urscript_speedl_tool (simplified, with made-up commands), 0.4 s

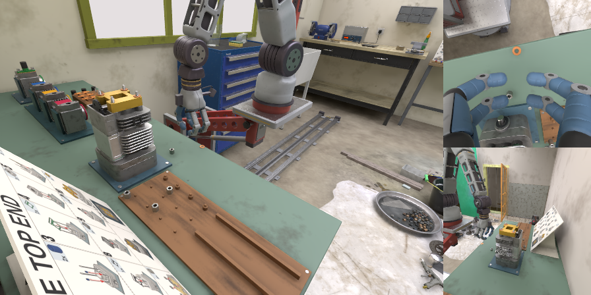R -76 367 680, 1 100 1, 62 0 -78, 26, tips 19 -21 131, 18 21 130, -18 21 131, -18 -21 131. Camera 445, 4 53 85, 100 -7 0

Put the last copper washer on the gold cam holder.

speedl(in_tool([0.048, 0.001, 0.093, 0.00, 0.06, -0.03]), a=5)
rq_move(203)
set_thumb([0.000, 0.000, 0.000])
set_index([0.000, 0.000, 0.000])
set_middle([0.000, 0.000, 0.000])
set_ring([0.000, 0.000, 0.000])
